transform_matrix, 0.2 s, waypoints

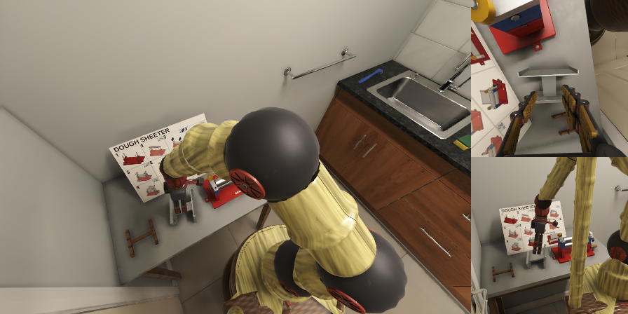R 392 300 970, 2 16 -99, -100 8 0, 58. Base. Camera 43 173 1731, 54 -18 -82, -31 -95 0
matrix: -0.083 -0.996 0.016 0.392 -0.984 0.085 0.160 0.300 -0.160 -0.003 -0.987 0.970; gripper: 0.058
base: 0.000 0.000 0.000

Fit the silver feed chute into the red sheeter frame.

matrix: -0.079 -0.997 0.018 0.392 -0.985 0.081 0.154 0.303 -0.155 -0.005 -0.988 0.958; gripper: 0.054
